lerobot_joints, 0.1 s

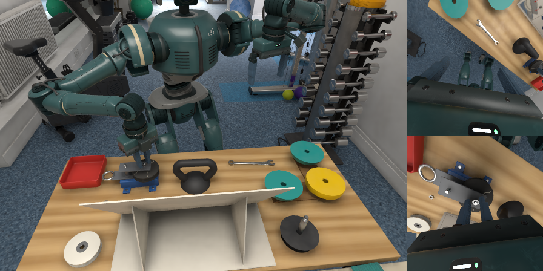R joints 43 73 -44 124 -100 96 -149, 355 -321 91, 1 1 -100, -26 97 1, 20. L joints 110 31 -81 101 -68 106 -106, 404 103 311, 0 0 -100, 0 -100 0, 110. Torso joints 378. Base. Camera 935 -423 655, -68 38 -63, 49 87 0
{"right_j1.pos": 43.0, "right_j2.pos": 73.2, "right_j3.pos": -44.4, "right_j4.pos": 124.4, "right_j5.pos": -100.2, "right_j6.pos": 96.1, "right_j7.pos": -149.3, "right_grip.pos": 18, "left_j1.pos": 110.4, "left_j2.pos": 31.5, "left_j3.pos": -80.7, "left_j4.pos": 101.0, "left_j5.pos": -68.4, "left_j6.pos": 105.6, "left_j7.pos": -106.0, "left_grip.pos": 100, "t1.pos": 378.0, "forward.pos": 0.0, "left.pos": 0.0, "turn_left.pos": 0.0}

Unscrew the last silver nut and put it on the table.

{"right_j1.pos": 42.3, "right_j2.pos": 73.0, "right_j3.pos": -43.6, "right_j4.pos": 124.6, "right_j5.pos": -100.6, "right_j6.pos": 96.5, "right_j7.pos": -127.2, "right_grip.pos": 18, "left_j1.pos": 110.4, "left_j2.pos": 31.5, "left_j3.pos": -80.7, "left_j4.pos": 101.0, "left_j5.pos": -68.4, "left_j6.pos": 105.5, "left_j7.pos": -106.0, "left_grip.pos": 100, "t1.pos": 378.0, "forward.pos": -0.1, "left.pos": 0.1, "turn_left.pos": 0.0}
